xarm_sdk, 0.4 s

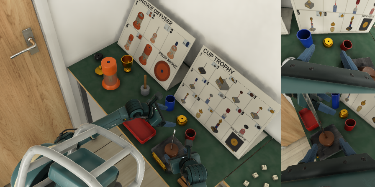R 471 -13 844, 41 59 -69, 82 -57 1, 71. L 607 118 837, 63 -41 -66, -54 -84 0, 83. Base. Camera -76 -254 2021, 48 37 -80, 61 -79 0
right.set_servo_cartesian([470.8, -12.6, 844.1, 179.5, -46.1, 55.8])
right.set_gripper_position(552)
left.set_servo_cartesian([606.9, 117.8, 837.5, 179.9, -48.9, -32.6])
left.set_gripper_position(642)
base.move(0.0, 0.0, 0.0)

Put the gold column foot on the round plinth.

right.set_servo_cartesian([492.5, -65.2, 865.6, 180.2, -46.1, 55.3])
left.set_servo_cartesian([639.2, 96.8, 824.9, 180.1, -50.3, -34.5])
left.set_gripper_position(572)
base.move(-0.1, 0.3, 0.0)
